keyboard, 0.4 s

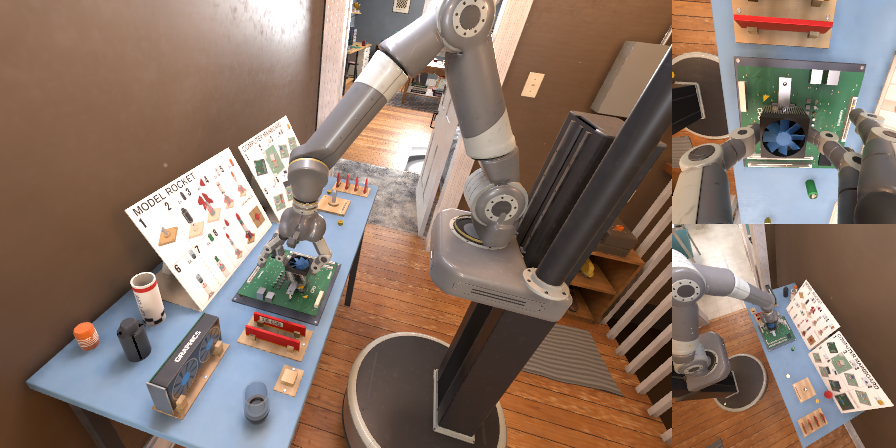R -37 573 654, -3 100 0, -97 -3 26, 52, tips 0 -39 176, 30 94 176, 0 36 178, -30 94 176. Base. Camera 672, 6 55 83, 99 -11 0

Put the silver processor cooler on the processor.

> a1 f10 x14
